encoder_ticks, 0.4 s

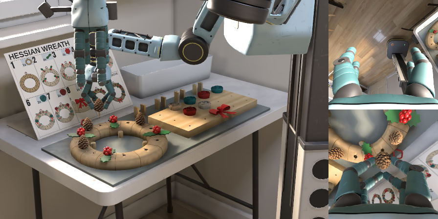R joints 16 13 9 81 11 -98 -8, 475 -363 113, 2 0 -100, 100 -5 2, 27, tips 18 -22 131, 19 21 131, -19 6 126, -19 -6 127. L joints 120 69 -106 111 104 -98 131, 428 306 442, 0 0 -100, 0 -100 0, 112, tips 19 66 131, 19 -66 131, -19 -66 131, -19 66 131. Torso joints 810. Base. Camera 342 1297 754, -4 -93 -37, -100 5 -1
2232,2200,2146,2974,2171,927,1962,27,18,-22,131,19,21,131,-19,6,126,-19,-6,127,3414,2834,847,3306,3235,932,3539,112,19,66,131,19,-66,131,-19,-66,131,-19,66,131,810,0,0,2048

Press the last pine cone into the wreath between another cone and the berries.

2226,2192,2138,2925,2165,986,1962,12,18,-7,126,19,-4,120,-19,-2,122,-19,2,123,3414,2834,847,3306,3235,932,3539,112,19,66,131,19,-66,131,-19,-66,131,-19,66,131,810,0,0,2048
